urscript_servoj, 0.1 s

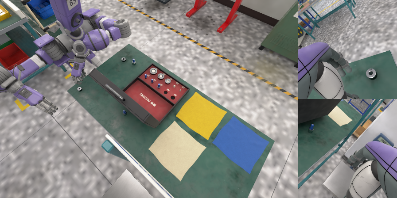R joints 141 86 -61 102 -84 96 -172, 440 -420 243, 0 0 -100, 98 18 0, 96, tips 15 -12 123, 21 106 124, 4 106 125, -13 107 122. L joints 144 6 -85 118 82 -61 48, 330 -183 110, 0 1 -100, -33 95 1, 47, tips 15 -16 125, 23 -77 126, 6 -77 125, -10 -40 66. Torso joints 264. Base. Camera 1053 -302 919, -30 33 -89, 75 66 -1
servoj([2.4695, 1.4996, -1.0646, 1.7800, -1.4655, 1.6770, -2.9961]) # right
rq_move(0) # right
set_thumb([0.015, -0.012, 0.123]) # right
set_index([0.021, 0.106, 0.124]) # right
set_middle([0.004, 0.106, 0.125]) # right
set_ring([-0.013, 0.107, 0.122]) # right
servoj([2.5133, 0.1065, -1.4904, 2.0532, 1.4314, -1.0648, 0.8451]) # left
rq_move(131) # left
set_thumb([0.015, -0.016, 0.125]) # left
set_index([0.023, -0.077, 0.126]) # left
set_middle([0.006, -0.077, 0.125]) # left
set_ring([-0.010, -0.040, 0.066]) # left
set_torso([0.264])
set_base([0.000, 0.000, 0.0000])

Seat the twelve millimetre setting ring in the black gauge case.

servoj([2.4713, 1.4984, -1.0631, 1.7788, -1.4648, 1.6793, -2.9956]) # right
servoj([2.5203, -0.0031, -1.4935, 1.9768, 1.4217, -1.0484, 0.8446]) # left
set_thumb([0.016, -0.016, 0.125]) # left
set_middle([0.006, -0.078, 0.125]) # left
set_torso([0.263])
set_base([0.000, 0.000, -0.0001])
